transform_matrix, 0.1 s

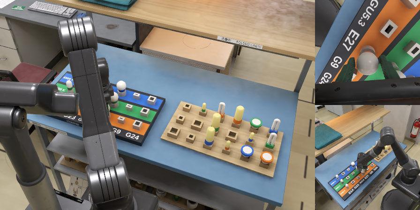R 469 244 936, 0 0 -100, 76 65 0, 53. Base. Camera -411 -335 1997, 66 25 -71, 36 -93 1
matrix: -0.651 0.759 -0.001 0.469 0.759 0.651 -0.002 0.244 -0.001 -0.002 -1.000 0.936; gripper: 0.053
base: 0.000 0.000 0.000

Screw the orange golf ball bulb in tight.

matrix: -0.649 0.760 0.000 0.469 0.760 0.649 -0.002 0.244 -0.002 -0.002 -1.000 0.936; gripper: 0.037
